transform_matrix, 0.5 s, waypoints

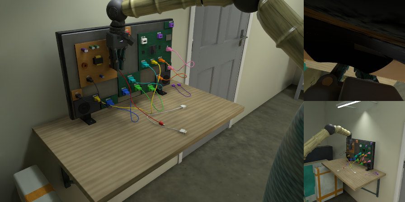R 900 100 263, 11 1 -99, 11 -99 0, 12. Camera 14 575 589, 71 -54 -45, -60 -80 1
matrix: 0.987 0.110 0.113 0.900 0.110 -0.994 0.011 0.100 0.113 0.002 -0.994 0.263; gripper: 0.012

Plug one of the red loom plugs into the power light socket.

matrix: 0.988 0.110 0.112 0.900 0.110 -0.994 0.011 0.100 0.113 0.002 -0.994 0.263; gripper: 0.023
